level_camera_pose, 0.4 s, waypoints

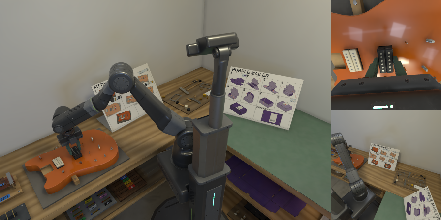R -505 925 947, 0 100 0, 77 0 64, 37. Base. Camera 1869, -2 59 81, 100 4 0
R374731487500600500577500564037 B500500500

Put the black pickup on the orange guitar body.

R374733487500600500577500564027
